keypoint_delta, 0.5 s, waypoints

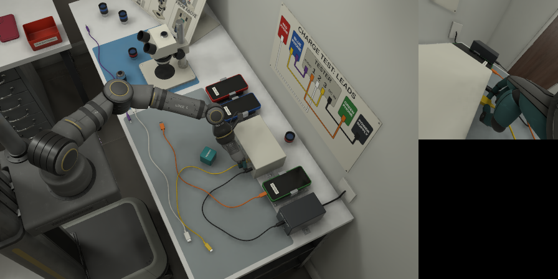R 116 1262 627, 26 97 -3, 35 -12 -93, 4, tips 12 28 90, 15 51 94, 6 38 53. Base. Camera 1300, 0 87 50, 100 0 0

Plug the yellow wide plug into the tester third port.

R507499505502499496499500504t508527479i508471473m500500500 B500500500
